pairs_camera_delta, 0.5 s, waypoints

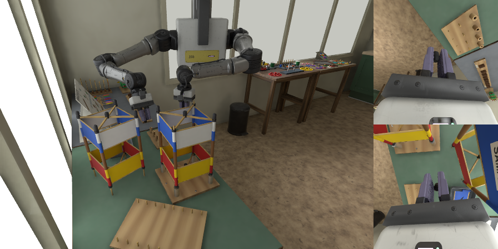R -186 -30 952, 25 96 8, -85 26 -46, 12. L -11 -82 1052, 1 87 49, -94 -16 30, 13. Camera 676, -1 -87 -48

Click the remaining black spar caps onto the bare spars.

R: position x=+17 y=-86 z=-85 rotation rx=-0.1 ry=+7.5 rz=+4.2 grip=-12 | L: position x=+9 y=-86 z=-88 rotation rx=+0.1 ry=+6.7 rz=+3.8 grip=-13
